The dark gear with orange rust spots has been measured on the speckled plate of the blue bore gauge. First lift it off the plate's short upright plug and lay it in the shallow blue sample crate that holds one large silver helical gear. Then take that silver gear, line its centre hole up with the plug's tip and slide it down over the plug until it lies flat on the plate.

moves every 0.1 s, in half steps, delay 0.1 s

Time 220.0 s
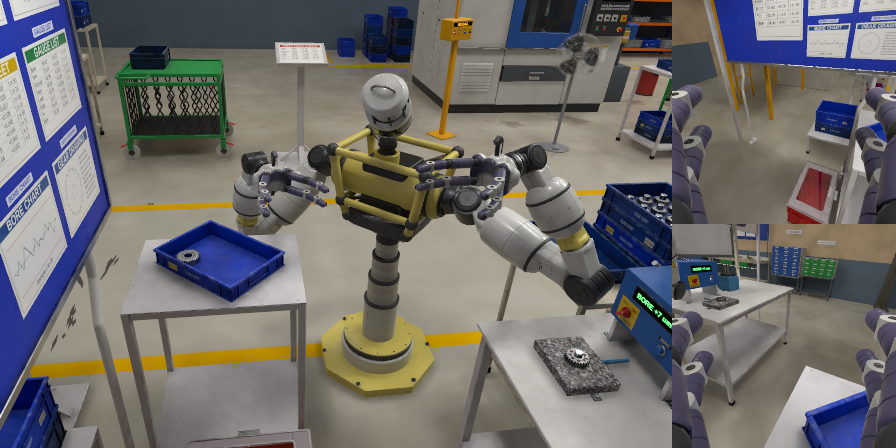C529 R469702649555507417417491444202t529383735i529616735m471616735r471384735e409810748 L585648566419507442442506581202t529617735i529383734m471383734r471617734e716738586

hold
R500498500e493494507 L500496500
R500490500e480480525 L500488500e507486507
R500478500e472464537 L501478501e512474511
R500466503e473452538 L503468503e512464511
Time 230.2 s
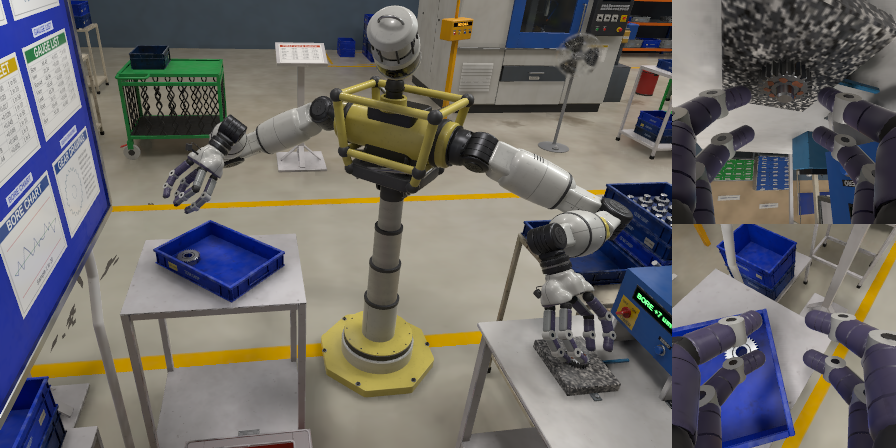C529 R359714665445567449432500573053t529460735i529539734m471539734r471460735e379722804 L689751521532576444587499549084t529555734i529446734m471446734r471554734e750707643

L500510500
hold
hold
Lt500494500i500506500m500506500r500494500
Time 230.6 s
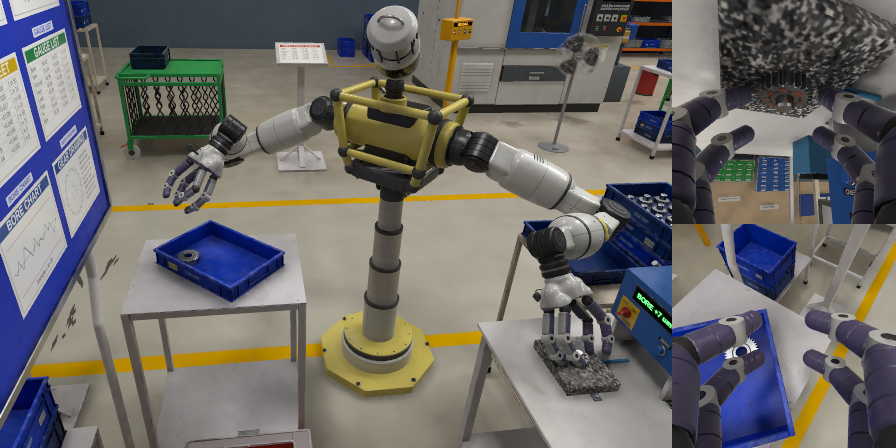C529 R359714665445567449432500573053t529460735i529539734m471539734r471460735e379722804 L689753521531576444588500548084t529555734i529446734m471446734r471554734e750708645

Lt500488500i500512500m500512500r500488500
Lt500488500m500512500r500488500
Lt500488500i500512500m500512500r500488500
Lt500499500i500501500m500501500r500499500
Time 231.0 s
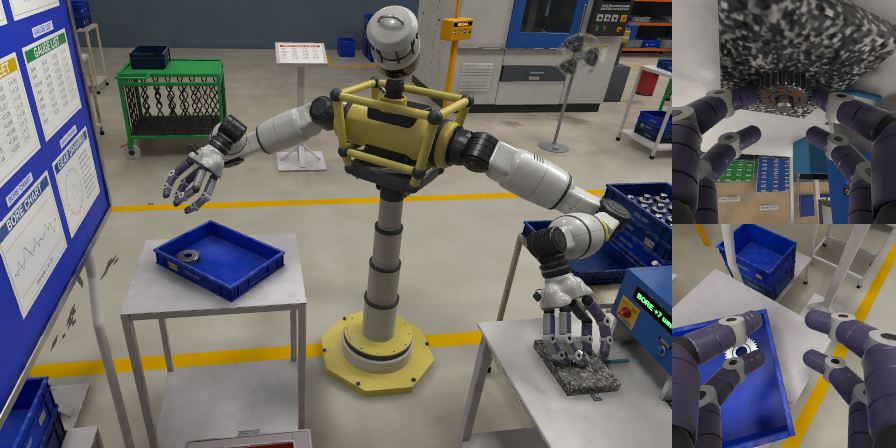C529 R359714665445567449432500573053t529460735i529539734m471539734r471460735e379722804 L689753521531577444588500548066t529546735i529454735m471457734r471543735e750708645

Lt500489497i500517496m500513496r500486496
Lt500477492i500534489m500528490r500472490
Lt500467488i500546483m500540484r500460484
Lt500468489m500528489r500472489
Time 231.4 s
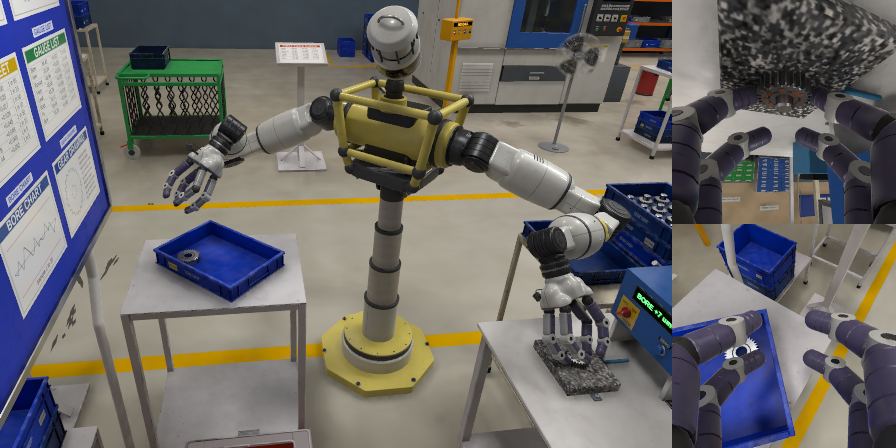C529 R359714665445567449432500573053t529460735i529539734m471539734r471460735e379722804 L689754521531577444588500548063t530544734i529455734m471485725r471515725e750709645

Lt500465489i500548483m500516495r500484495
Lm500510497r500490497
L500500500m500511496
hold
R497500500 L500498500
R486498503500502500500 L499484499
R473496508501504499500 L499468499
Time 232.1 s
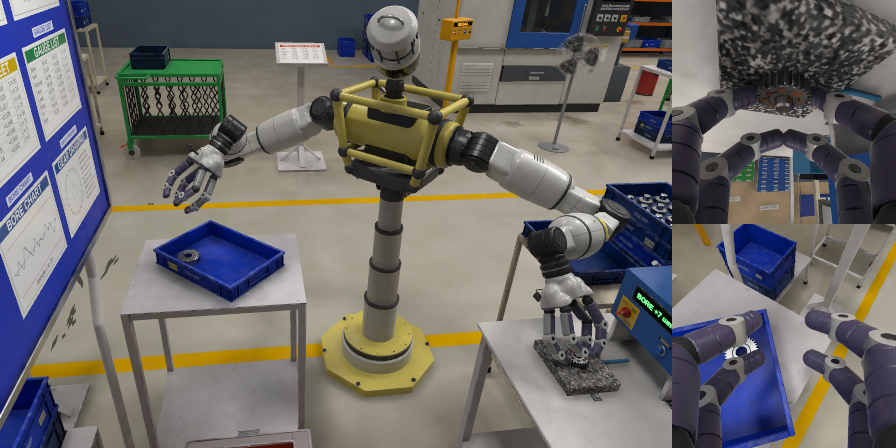C529 R359714665445567449432500573053t529460735i529539734m471539734r471460735e379722804 L689753521531577444588500548062t530543734i529455734m471490725r471510725e750709645

R464496516501506499500 L497456500e501490490
R461496524500508500500 L497454500e499486486
R465496533499508501500 L491454498e499486480
R471496538499508501500 L481452497e496480469
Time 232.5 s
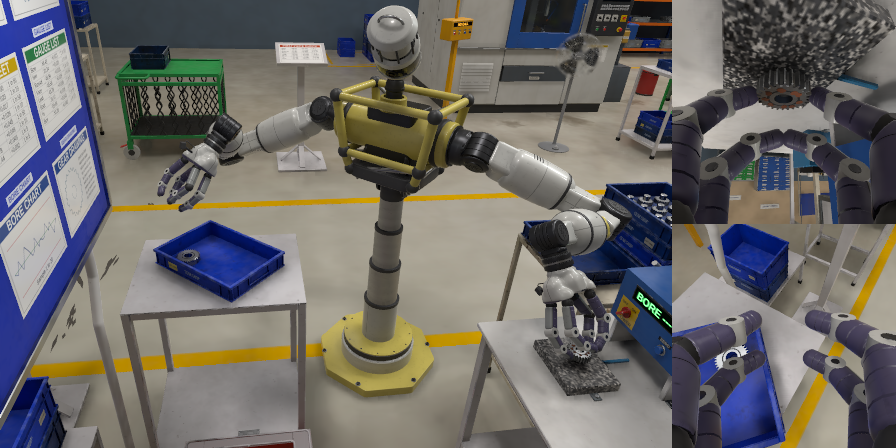C529 R351713669443567452436500577053t529460735i529539734m471539734r471460735e379719808 L689746521531577444588500548062t530543735i529455734m471490725r471510725e750707643

R479498541500508500500 L460456491497500500500e494466454
R486498536500508500500 L441464484494502500500
R494500527 L431470481492506500500
R498500520 L431474481489508501500
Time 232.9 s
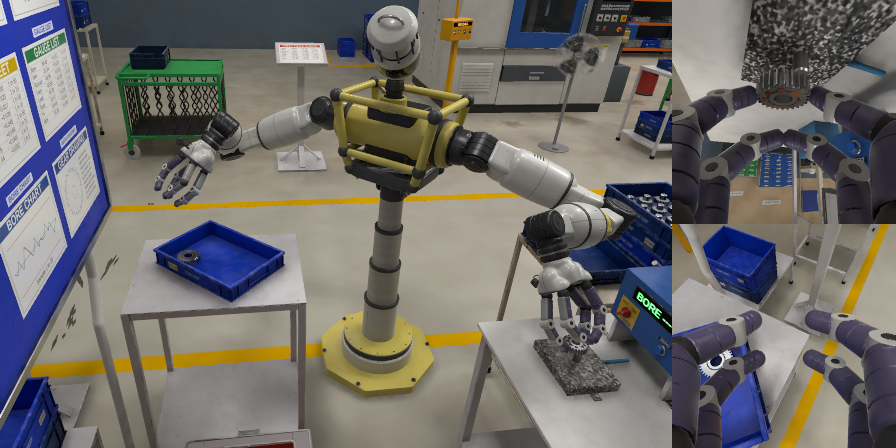C529 R347713677441567455440501580053t529460735i529539734m471539734r471460735e379717815 L680738518530575441588502547062t530543734i529455734m471490725r471510725e748700633

R499498516 L427474482487510502500e486488462
L416474480486516503500e479512467
L403474476483522506500e476526473
R500502500 L397476479482526508500e481526482
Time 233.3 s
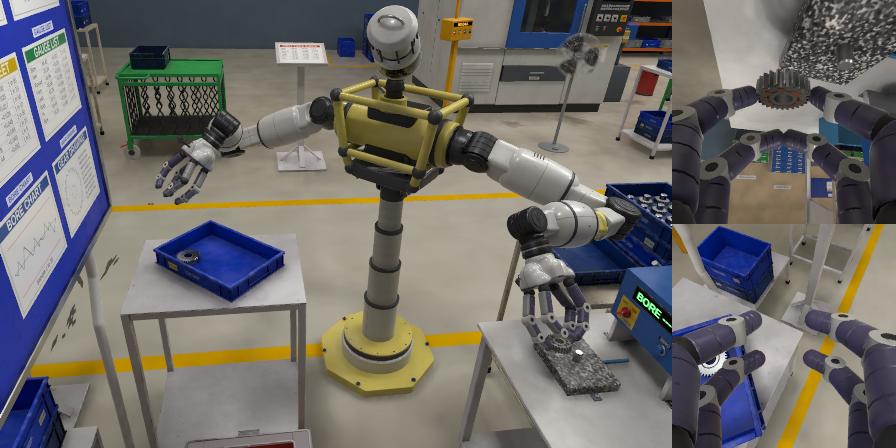C529 R347713679440567455440500580053t529460735i529539734m471539734r471460735e379715818 L665733514525569433591506541062t530543734i529455734m471490725r471510725e745698626

R501500501500500500500 L395480485481528509500e480542492
L393482492481530512500e475582510
L392486496482532514500e470604518
L391486501486530512500e472568501
